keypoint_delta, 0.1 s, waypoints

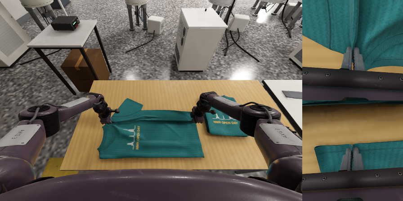R 318 816 395, 0 100 0, 1 0 -100, 3. L -304 817 388, 0 100 1, 1 1 -100, 3. Base. Head 0 54. Camera 831, 0 81 58, 100 0 0

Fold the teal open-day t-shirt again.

R501502497499501497498501506 L500503497498500505498500496 B500500500 E503500
